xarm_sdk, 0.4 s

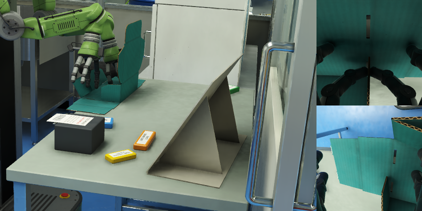R 326 -142 873, -1 -34 -94, 4 94 -34, 126, tips 18 -74 147, 18 76 146, -18 74 147, -18 -74 147. L 389 117 822, 32 -2 -95, 4 100 -1, 100, tips 19 59 146, 18 -57 145, -18 -7 142, -18 7 143. Base. Camera 932 -1877 1342, -18 94 -29, 98 20 6
right.set_servo_cartesian([326.1, -141.9, 872.7, -160.0, 0.0, 177.4])
right.set_gripper_position(850)
right.move_thumb(18.5, -73.7, 146.8)
right.move_index(18.4, 75.7, 146.1)
right.move_middle(-18.4, 73.5, 146.8)
right.move_ring(-18.4, -74.1, 146.9)
left.set_servo_cartesian([389.5, 116.8, 822.1, -179.5, 18.9, 178.1])
left.set_gripper_position(673)
left.move_thumb(18.5, 58.8, 145.9)
left.move_index(18.4, -57.1, 145.4)
left.move_middle(-18.4, -7.5, 142.4)
left.move_ring(-18.4, 7.5, 142.9)
base.move(0.0, 0.0, 0.0)

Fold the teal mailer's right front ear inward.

right.set_servo_cartesian([312.8, -207.1, 873.2, -159.6, -1.0, 184.9])
right.move_thumb(18.7, -73.7, 147.1)
right.move_index(18.4, 74.6, 146.9)
right.move_middle(-18.4, 73.8, 146.6)
right.move_ring(-18.4, -73.5, 146.8)
left.set_servo_cartesian([389.9, 117.9, 810.2, -180.1, 19.0, 178.0])
left.move_thumb(18.4, 56.9, 146.5)
left.move_index(18.4, -58.2, 146.5)
left.move_middle(-18.4, -1.3, 139.6)
left.move_ring(-18.4, 1.7, 140.3)
